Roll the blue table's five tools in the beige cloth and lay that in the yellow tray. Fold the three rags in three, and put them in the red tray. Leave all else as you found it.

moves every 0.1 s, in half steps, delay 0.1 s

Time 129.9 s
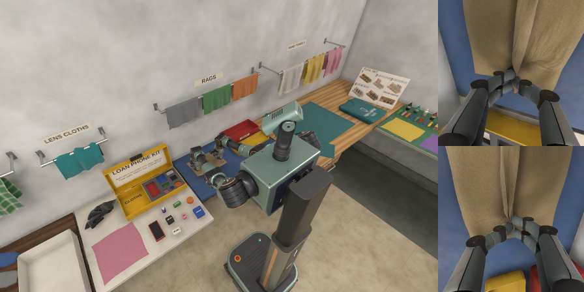C544 R490818550485597519443476579000t500495644i512509646m488506646e557743487 L447817525481595526556532424000t500510645i512498646m488497646e490740439

R500510502502500501500 L496512501503500503500
R500506500502500501500 L496508501
R500504500 L498508499502500501500
hold
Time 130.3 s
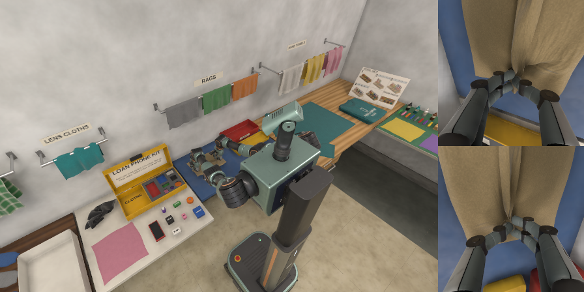C544 R489820550485597520443474578000t500495644i512509646m488506646e556742488 L446819526480594528555534424000t500510645i512498646m488497646e488737441

R504500499
hold
L501500496
hold
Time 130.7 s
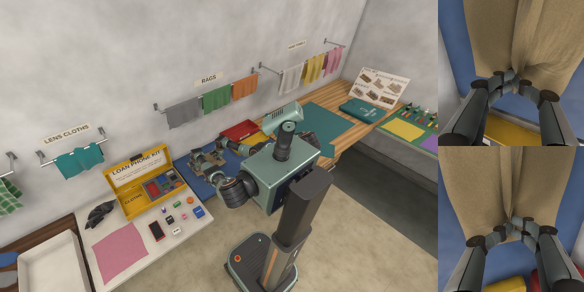C544 R489820550485597521443474578000t500495644i512509646m488506646e556741488 L446819526480594528555534424000t500510645i512498646m488497646e489738440

hold
R503496497 L502500493
R505496497 L502498493498500500500
R505496495500500498500 L504496491
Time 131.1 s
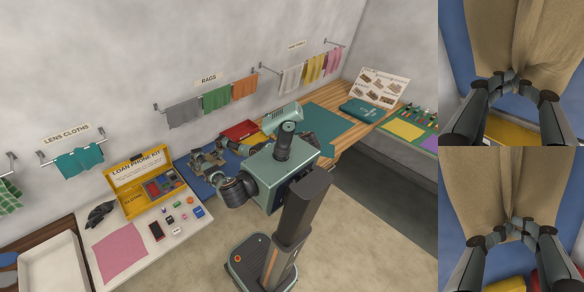C544 R490820550485597520443474578000t500495644i512509646m488506646e557742487 L446819525480594527556534424000t500510645i512498647m488497646e489738440

R507496494 L505496488496500499500
R506494492497498497500 L509496486495500497500
R508496490497498497500 L510496483493500496500
R508496492497500497500 L510496483493500496500
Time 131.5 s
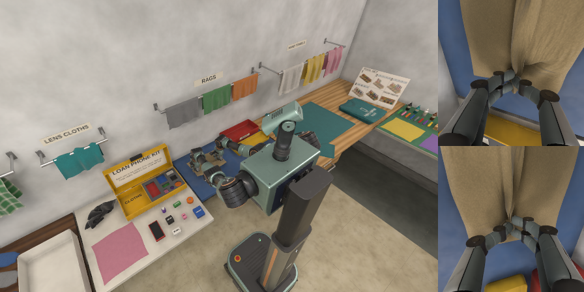C544 R490819549486597519442477578000t500495644i512509646m488506646e557742487 L447819524482595524556530423000t500510645i512498647m488497646e490739440

R510498491495500497500 L510496483493500496500
R508496492495500497500 L510498483493500496500
R508496492 L510498483493500496500
R508498492497500497500 L510498483495500495500
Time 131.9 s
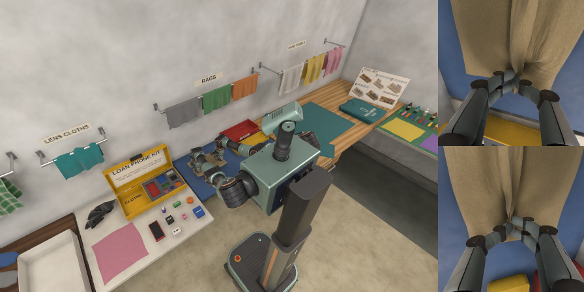C544 R492819548488598516442480579000t500495644i512509646m488506646e557742487 L449819521485597519557524422000t500510645i512498647m488497646e490739440

R508498492 L510498483495500495500
R506498492498500499500 L510498483495500495500
R506498492498500499500 L508498484495500497500
R509498494497500497500 L508500484495500497500
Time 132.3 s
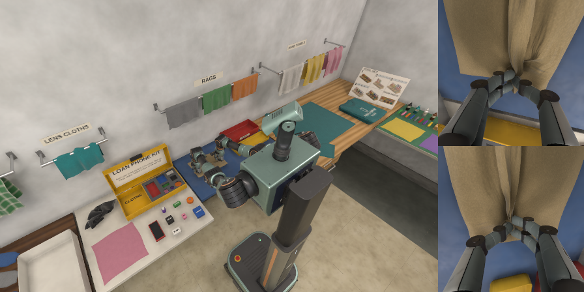C544 R492819547490598514442482579000t500495644i512509646m488506646e557743487 L451819518488598516558520421000t500510645i512498647m488497646e490741439

R507498494 L509500487
R505498495 L508500490498500499500
R505498497 L504500491
L502498493498500500500
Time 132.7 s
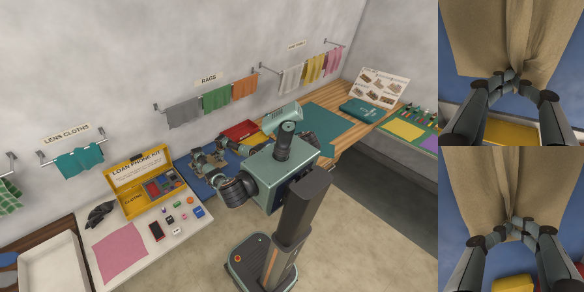C544 R493819546491599513441484579000t500495644i512509646m488506646e557743486 L452819517490598515558518421000t500510645i512498647m488497646e491742438

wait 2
L501498496
Rt500514493i500488495m500489495 Lm500510495
R503494497t500506496i500494497m500496497 L501494496t500491495i500505496m500503497
R503490497t500492500i500506500m500507500 L503492497t500504499i500490499m500490500
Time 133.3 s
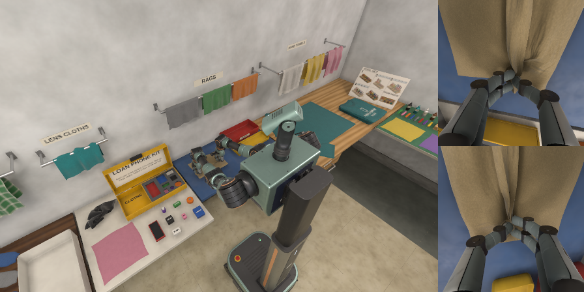C544 R493819546491599513442484579000t500495644i512509646m488506646e557743486 L452819517489598514558518421000t500510645i512498647m488497646e491742438

Rt500482501i500513500m500516501 L503492497t500513501i500482500m500481501
Rt500480502i500515501m500517502 Lt500516502i500480501m500481502
Rt500487501i500510501m500511501 Lt500511501m500488501
R499496496t500495500 Li500493500
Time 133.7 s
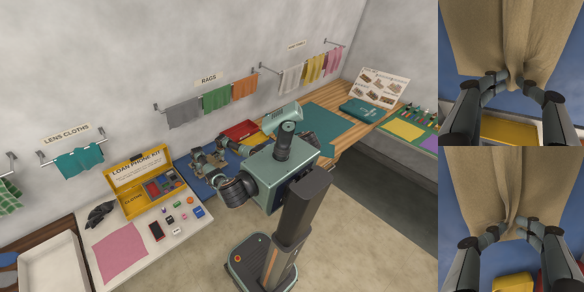C544 R493819546491599513441484579028t500477646i512522647m488522647e557743486 L452819517489598514558518421027t500523646i512479647m488478647e492742438

Ri500501500 Li500498500
hold
hold
R502494500498500500500 L501492498
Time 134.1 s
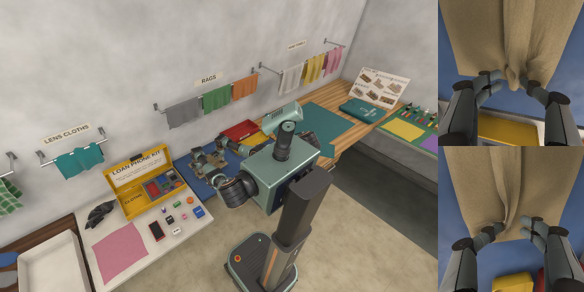C544 R493818546491599513441484579030t500476645i512523647m488523647e557743486 L452818517489598514558518421030t500524645i512477647m488477647e492742438

R502488500499500502500 L500488498501500498500
R502480501499500504500 L500482498
R504476501499500504500 L498476499503502497500
R503468505498502507500 L498468499505502495500
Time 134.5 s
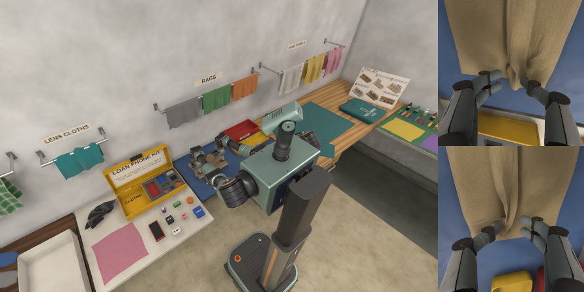C544 R493815546489599512442483580030t500476645i512523647m488523647e558744486 L452815517491598515558518421030t500524645i512477647m488477647e492743437

R504464507498502507500 L495466497505500495500
R506464509498500507500 L493464496507500496500
R506466509498500509500 L493464496507500496500
R508470508500500508500 L493468496505500497500
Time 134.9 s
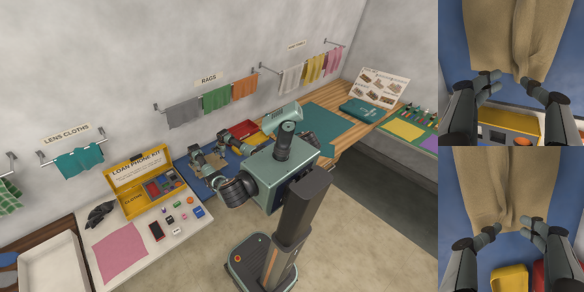C544 R493808549482598511444481580030t500476645i512523647m488523647e560746486 L450808517495598520559520421030t500524645i512477647m488477647e491745435

R508474506499500506500 L493474498505500497500
R505482505499500504500 L495482495
R505486503 L497486497504500499500
hold
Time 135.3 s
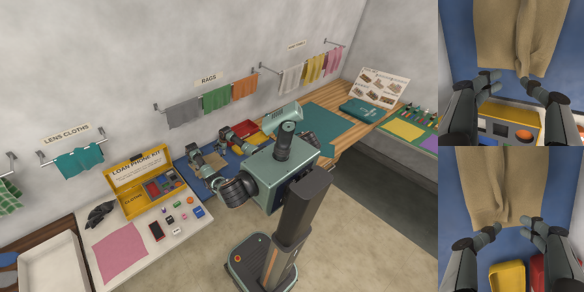C544 R494804550480597510444480580030t500476645i512523647m488523647e561747486 L449804517496597523559521422030t500524645i512477647m488477647e491746434

R502496500
hold
hold
R501502496t500498500i500502500m500502500 L503502497498500500500t500502500i500498500m500498500
R500506492501500498500 L505506497
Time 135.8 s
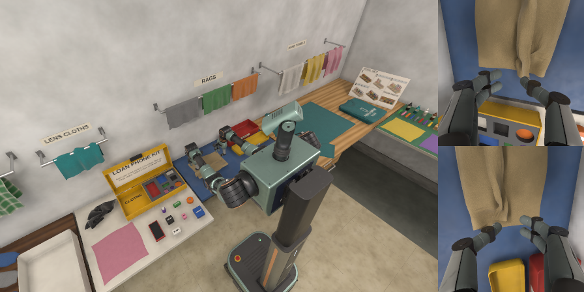C544 R494805550480597510444480580031t500475645i512523647m488523647e562747486 L449805517496597523559521422031t500525645i512477647m488477647e491746434

R501514487501500496500i500502500 L509512496496500501500
R501520487501500494500 L511520493492500502500
R501526485500500492500 L513526495491500504500
R499530488502500491500 L514530497491498504500
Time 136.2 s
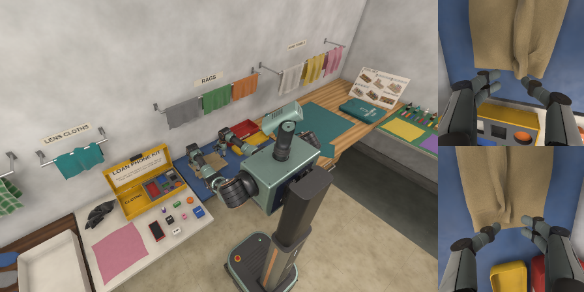C544 R494809548484598511443482580034t500474645i512525647m488525647e560747485 L451809516494598518559518421034t500526645i512475647m488475647e492746435

R499534488502500491500 L514534497491498504500
R502534489502500491500 L511534495493500504500
R500530492501500494500 L509530496494500501500
R503524495499500496500 L506524499496500501500
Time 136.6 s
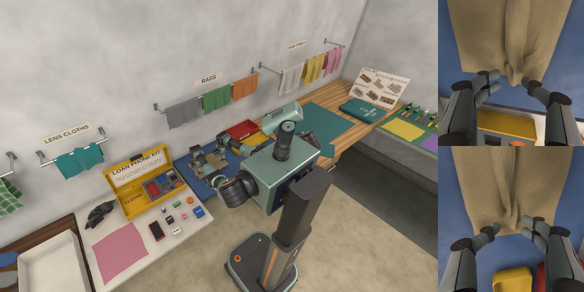C544 R494816546490599512442485580034t500474645i512525647m488525647e558744486 L453816516492599513559515420034t500526645i512475647m488475647e491743438

R503516497 L504516499
R503510497500500498500 L503510497498500500500
R503504495
hold
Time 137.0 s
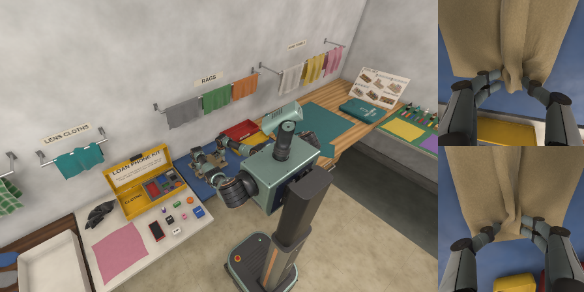C544 R494820546492599511442486580034t500474645i512525647m488525647e557742488 L453819516492599511559513420033t500526645i512475647m488475647e490740439

R501498498
hold
hold
hold
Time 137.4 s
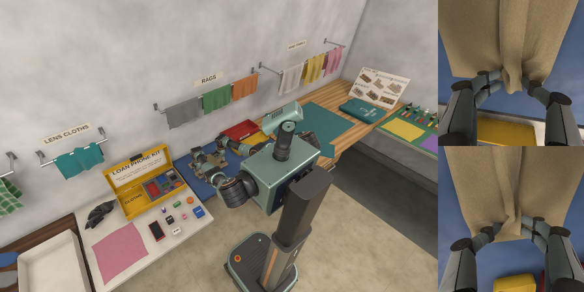C544 R494820546492599511442486580034t500474645i512525647m488525647e557742488 L453819516492599511559513420033t500526645i512475647m488475647e490740439

Rt500504501i500494500m500494500 Lt500496500i500505500m500505500
hold
Rt500505500i500494500m500494500 Lt500496500i500505500m500505500
Rt500506500i500494500m500494500 Lt500496500i500505500m500505500
Rt500506500i500494500m500494500 Lt500496500i500505500m500505500
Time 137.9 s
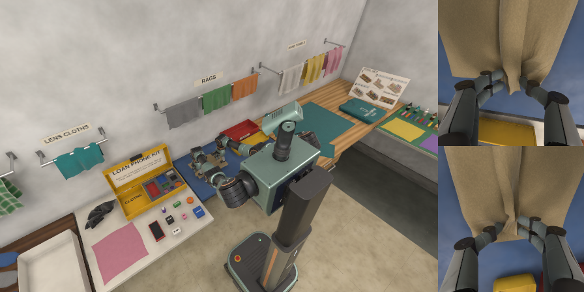C544 R494820546492599511442486580020t500480646i512517647m488517647e557742488 L453819516492599511559513420022t500520645i512481647m488482647e490740439

Rt500506500i500494500m500494500 Lt500496500i500505500m500505500
Rt500506500i500494500m500494500 Lt500496500i500505500m500505500
Rt500506499i500494499m500494499 Lt500496500i500505500m500505500
Rt500506499i500494499m500494499 Lt500496500i500505500m500505500
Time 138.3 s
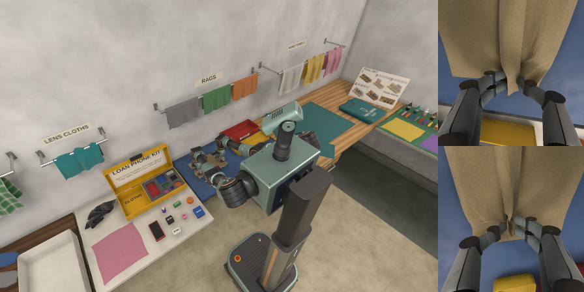C544 R494820546492599511442486580009t500486646i512512647m488512647e557742488 L453819516492599511559513420013t500516645i512486647m488487647e490740439

Rt500506500i500494500m500494500 Lt500496500i500505500m500505500
Rt500505500i500495500m500495500 Lt500496500i500505500m500505500
Rt500505500i500495500m500494500 Lt500496500i500505500m500505500
Rt500507499i500493499m500493499 Lt500496500i500506500m500506500
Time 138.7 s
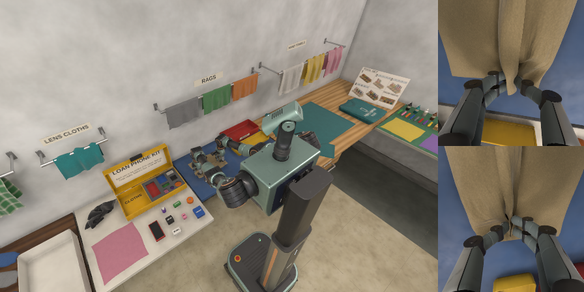C544 R494819546492599511442486580002t500490647i512508648m488508648e557742488 L453819516492599511559513420003t500512645i512491647m488492647e490740439

Rt500502499i500493499m500492499 Lt500495500i500506499m500506499
Rt500504498i500496498m500495498 Lt500495500i500506499m500506499
Rt500511495i500492496m500490495 Lt500498499i500504499m500504499
Rt500518492i500488494m500487493 Lt500492496i500508497m500508497
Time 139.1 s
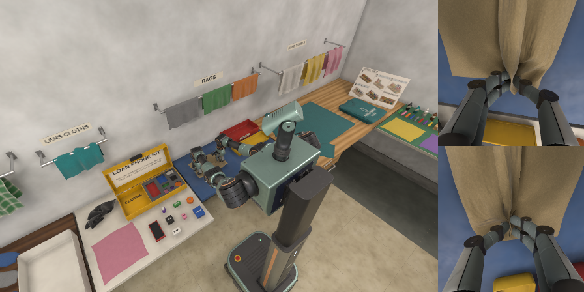C544 R494819546492599511442486580000t500490647i512507648m488507648e557742488 L453819516492599511559513420000t500511646i512494648m488494648e490740439

Rt500521490i500484493m500483492 Lt500485493i500512494m500513494
Rm500483492 Lt500481491i500515493m500515493
hold
Ri500485493
Lm500516492
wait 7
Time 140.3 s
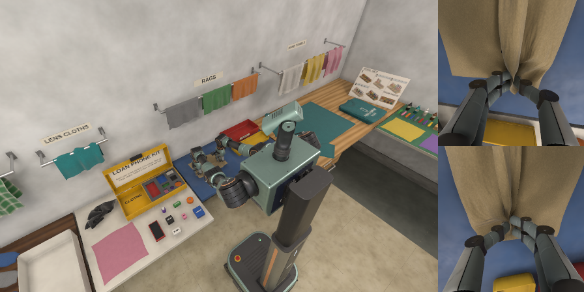C544 R494819546491599511442486580000t500491646i512506647m488507648e557742488 L453819516492599511559513420000t500511646i512496647m488494648e490740439

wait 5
R505498495 L503494495
R505494495 L503492495
R507488494498498500500 L505486495500502498500
R509482494496498501500 L504482493501502496500
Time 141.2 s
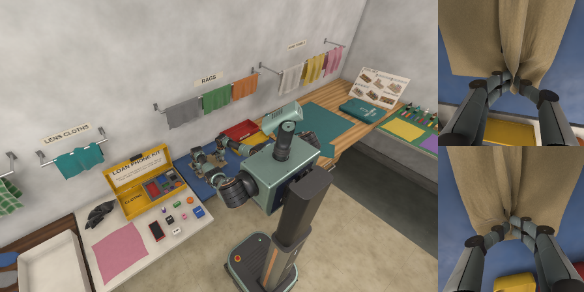C544 R494818545491599510442486580000t500491646i512506647m488507648e557743487 L453818515493599511558513420000t500511646i512496647m488494648e491741439

R508478492494500499500 L506476490501500494500
R510474489492500500500 L507474488498500492500
R509472487490500502500 L507472488498500490500
R511476487490500502500 L509476487500500490500
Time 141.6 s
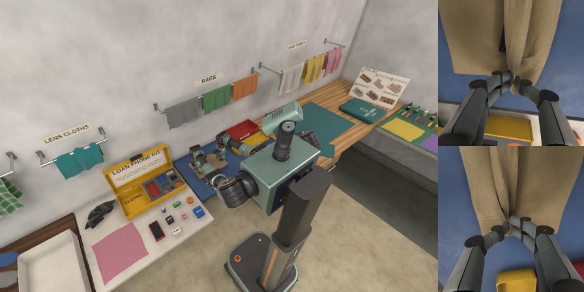C544 R496813543490599504442491581000t500491646i512506647m488507648e559745486 L455813514499599510559509420000t500511646i512496647m488494648e491743437

R509480487492498500500 L509480487500500492500
R508482490494498499500 L509484487499502494500
R506486490496500501500 L506486490499502496500
R504490493496502501500 L504490493499500496500
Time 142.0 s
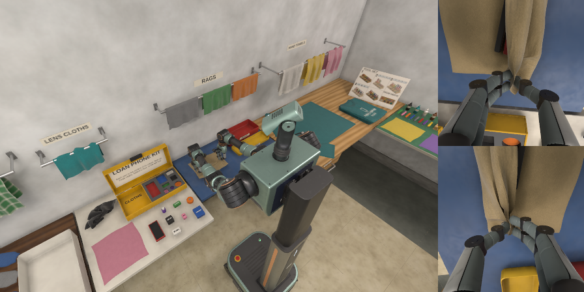C544 R497811542490600500441494581000t500491646i512506647m488507648e560746486 L456810512503599510559506419000t500511646i512496647m488494648e492745436

hold
hold
hold
hold
R507494494498498500500 L505494495500500498500
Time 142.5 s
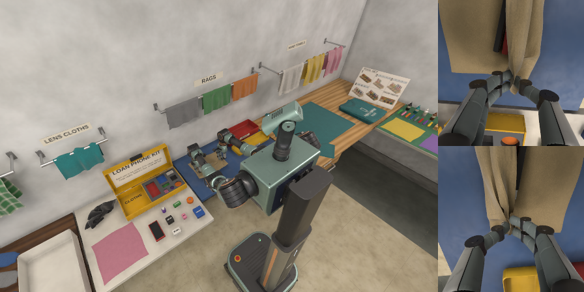C544 R497810541490600499442495581000t500491646i512506647m488507648e560746486 L456810512504599509559505419000t500511646i512496647m488494648e491745436

R510492489497498503500 L510492489501500496500
R515490484493500504500 L512490483500500492500
R518488479489500505500 L515488478502500489500
R523486474487498505500 L520488471501502485500
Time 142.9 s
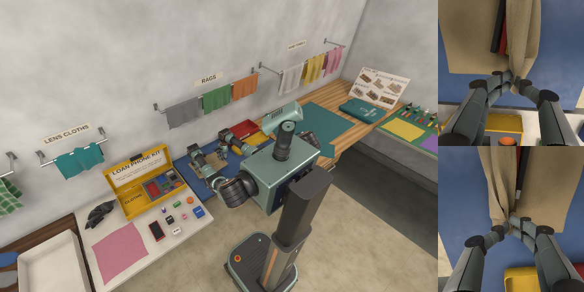C544 R499809539488599495441497581000t500491647i512506647m488507648e562749484 L458809510508599509559503419000t500511646i512496647m488494648e492747433

R525490469485498506500 L525492465500502484500
R526494465485500506500 L526494463502502483500
R528500464487500505500 L526498463503500485500
R528504464489498505500 L526504461501500487500
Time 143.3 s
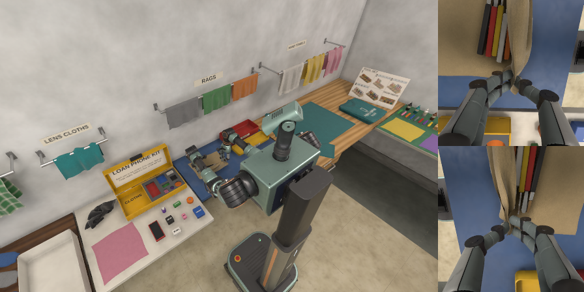C544 R504807533484598485441503580000t500491647i512505647m488507648e567754481 L463807503519598511558497419000t500511646i512496647m488495648e494753427

R527508467491498504500 L524508463500502492500
R527512467493500504500 L525514465501502494500
R525516465495500503500 L525516465501500494500
R525516465494498501500 L525516465501500494500
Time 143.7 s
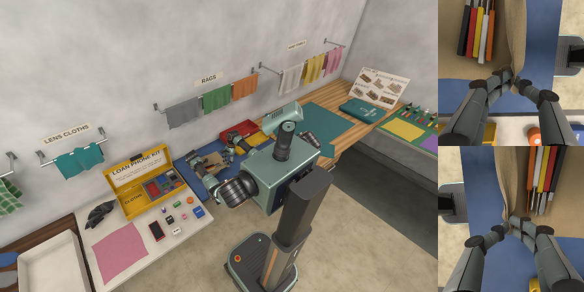C544 R510810525481596479440506580000t500491647i512505647m488507648e573759476 L469810495526596511557494418000t500511646i512496647m488495648e497758421

R525518465494498501500 L525516465501502494500
R525518467494498501500 L523518468501502494500
R524520470494498501500 L522520470499502494500
R519520475 L521520474499500494500
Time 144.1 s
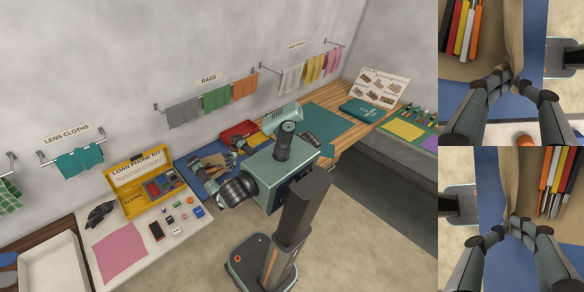C544 R514814519480595475439508579000t500491647i512505647m488507648e577763471 L473814489530595511557492418000t500511646i512496647m488495648e501762415

R516518480496500501500 L516518480499500496500
R513512485 L511512485
R510508489498500500500 L509508487500502498500
hold
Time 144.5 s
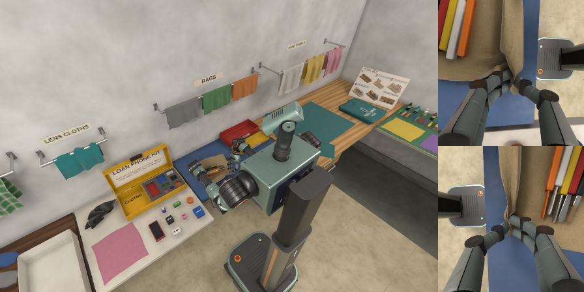C544 R517818515480594473439510578000t500491647i512505647m488507648e579765469 L476818485532594510556490418000t500511646i512496647m488495648e502764413

hold
hold
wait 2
L501498498
L503498495
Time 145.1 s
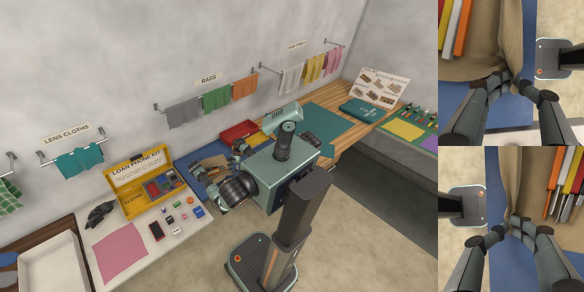C544 R517818514480594472439510578000t500491647i512505647m488507648e580765469 L476818484533594510556490417000t500511646i512496647m488495648e502764413

L504500493
R501498498 L508500490500500498500
L511500487499500496500
R501500496 L514500482499500496500
